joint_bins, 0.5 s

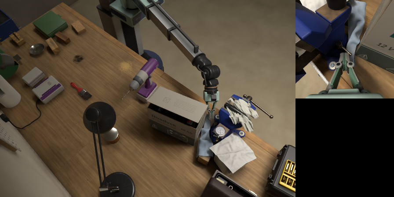R joints 17 91 217 217 -25 -53 37, 1016 -382 53, 50 -51 -70, -72 -70 0, 0. Torso joints 650. Camera 1264 -962 1225, -42 32 -85, 72 69 -9

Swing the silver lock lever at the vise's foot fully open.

129 128 133 133 124 126 136 0 128
